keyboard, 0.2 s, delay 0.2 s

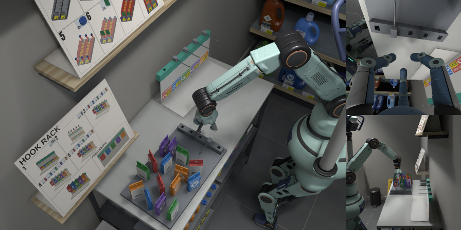R 152 1196 893, 15 94 29, -56 -16 81, 37, tips 0 -27 146, 23 13 147, -23 14 146. Base. Camera 2184, 0 79 62, 100 0 0

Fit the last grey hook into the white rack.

> d3 f18 s5 e1
